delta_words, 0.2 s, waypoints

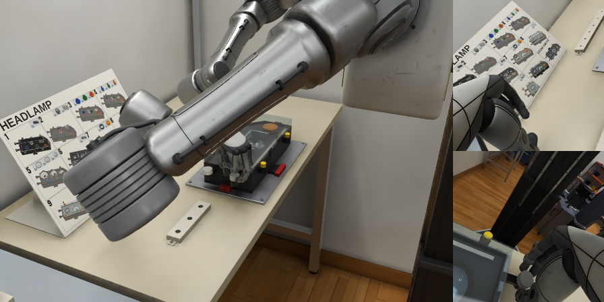R 17 612 1039, -1 100 -1, 78 0 -63, 26, tips 15 27 134, 26 68 136, 7 70 136, -11 44 71. L -203 551 897, 0 100 0, 59 0 -81, 13, tips 16 -30 122, 18 -72 123, 7 -47 80, -11 -44 71. Base. Camera 694, 0 47 88, 100 1 0

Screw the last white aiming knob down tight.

R left 1 near 1 tipaway 1 ccw 14 tipright 1 close 11t501510499i499495498m500497498r500500498 L left 1 near 1 close 1t500500500i500500500m500500499r500500500 B500500500
